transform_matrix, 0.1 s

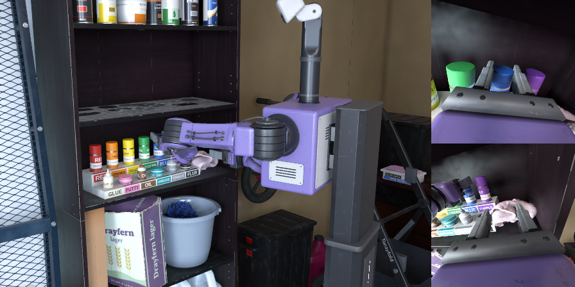R 505 -195 964, 98 -18 0, -18 -98 0, 55. L 719 -82 1027, 92 -38 12, -38 -92 0, 41. Base. Camera -499 1412 1422, 52 -83 -22, -85 -53 0
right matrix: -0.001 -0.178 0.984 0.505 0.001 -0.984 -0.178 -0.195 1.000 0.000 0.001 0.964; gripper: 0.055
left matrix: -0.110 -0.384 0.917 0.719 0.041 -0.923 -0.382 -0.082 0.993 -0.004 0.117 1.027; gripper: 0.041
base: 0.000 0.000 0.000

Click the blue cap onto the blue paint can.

right matrix: -0.002 -0.178 0.984 0.504 0.001 -0.984 -0.178 -0.194 1.000 0.000 0.003 0.965
left matrix: -0.112 -0.387 0.915 0.718 0.045 -0.922 -0.384 -0.082 0.993 -0.002 0.121 1.032; gripper: 0.028
